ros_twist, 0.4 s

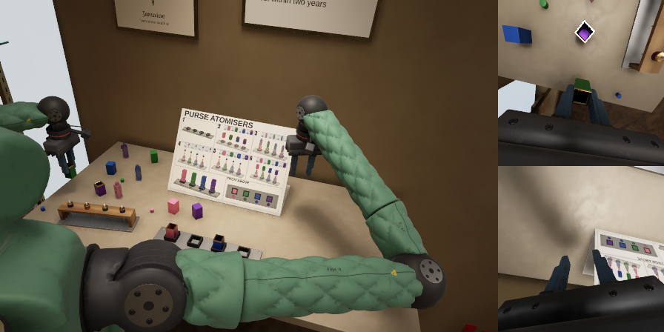R 529 -664 1033, 0 0 -100, 0 100 0, 40. L 725 86 954, 0 0 -100, -93 38 0, 25. Base. Camera -342 -317 1638, 82 -17 -54, -16 -99 6

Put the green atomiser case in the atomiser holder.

right_twist: {linear: {x: 0.000, y: 0.000, z: 0.000}, angular: {x: 0.00, y: 0.00, z: 0.00}}
right_gripper: {position: 0.040}
left_twist: {linear: {x: -0.127, y: -0.174, z: 0.055}, angular: {x: 0.01, y: 0.00, z: -0.02}}
left_gripper: {position: 0.014}
cmd_vel: {linear: {x: 0.000, y: 0.000}, angular: {z: 0.000}}
